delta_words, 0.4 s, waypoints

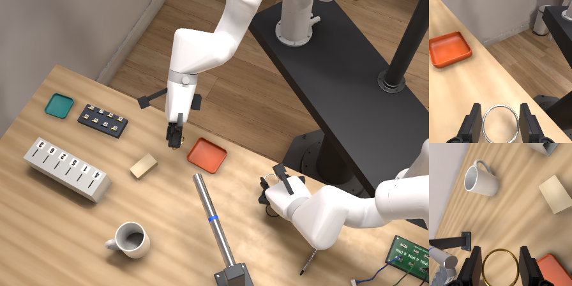R -177 1253 600, -21 66 -72, -23 69 69, 44. L 91 1370 509, -38 56 74, 89 0 45, 45. Camera 1426, -5 91 42, 100 5 0

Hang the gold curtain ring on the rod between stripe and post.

R right 8 up 7 near 5 tipnear 1 cw 15 tipright 12 close 10 L right 2 up 6 near 4 tipaway 0 close 9
